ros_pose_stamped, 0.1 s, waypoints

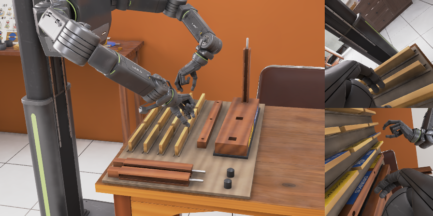R 492 -137 875, 53 12 -84, -5 99 11, 43, tips 12 11 104, 20 67 105, 6 67 105, -8 34 56, -18 33 50. L 401 196 859, 4 -8 -100, 95 32 2, 30, tips 13 -18 104, 20 -60 105, 5 -61 105, -8 -34 56, -18 -33 50. Base. Camera 828 -1475 1479, -28 88 -38, 96 29 -3
right_pose: {position: {x: 0.4918, y: -0.1375, z: 0.8748}, orientation: {x: -0.011, y: 0.958, z: 0.059, w: 0.280}}
right_gripper: {position: 0.0430}
right_thumb: {thumb_x: 0.0124, thumb_y: 0.0114, thumb_z: 0.1043}
right_index: {index_x: 0.0199, index_y: 0.0670, index_z: 0.1053}
right_middle: {middle_x: 0.0056, middle_y: 0.0671, middle_z: 0.1054}
right_ring: {ring_x: -0.0081, ring_y: 0.0339, ring_z: 0.0555}
right_little: {little_x: -0.0177, little_y: 0.0325, little_z: 0.0501}
left_pose: {position: {x: 0.4014, y: 0.1957, z: 0.8586}, orientation: {x: 0.585, y: 0.810, z: -0.020, w: 0.040}}
left_gripper: {position: 0.0295}
left_thumb: {thumb_x: 0.0128, thumb_y: -0.0185, thumb_z: 0.1041}
left_index: {index_x: 0.0198, index_y: -0.0604, index_z: 0.1054}
left_middle: {middle_x: 0.0052, middle_y: -0.0608, middle_z: 0.1049}
left_ring: {ring_x: -0.0085, ring_y: -0.0338, ring_z: 0.0555}
left_little: {little_x: -0.0181, little_y: -0.0333, little_z: 0.0500}
base: {forward: 0.0000, left: 0.0000, turn_left: 0.000}

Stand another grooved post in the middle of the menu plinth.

right_pose: {position: {x: 0.4842, y: -0.1815, z: 0.8698}, orientation: {x: -0.005, y: 0.970, z: 0.051, w: 0.237}}
right_gripper: {position: 0.0431}
right_thumb: {thumb_x: 0.0117, thumb_y: 0.0114, thumb_z: 0.1044}
right_index: {index_x: 0.0203, index_y: 0.0669, index_z: 0.1052}
right_middle: {middle_x: 0.0056, middle_y: 0.0670, middle_z: 0.1055}
right_ring: {ring_x: -0.0081, ring_y: 0.0337, ring_z: 0.0552}
right_little: {little_x: -0.0176, little_y: 0.0325, little_z: 0.0502}
left_pose: {position: {x: 0.3995, y: 0.1951, z: 0.8466}, orientation: {x: 0.657, y: 0.754, z: -0.004, w: 0.015}}
left_gripper: {position: 0.0299}
left_thumb: {thumb_x: 0.0124, thumb_y: -0.0180, thumb_z: 0.1042}
left_index: {index_x: 0.0198, index_y: -0.0607, index_z: 0.1049}
left_middle: {middle_x: 0.0052, middle_y: -0.0611, middle_z: 0.1050}
left_ring: {ring_x: -0.0086, ring_y: -0.0339, ring_z: 0.0556}
left_little: {little_x: -0.0176, little_y: -0.0330, little_z: 0.0492}
base: {forward: -0.0002, left: 0.0002, turn_left: 0.000}
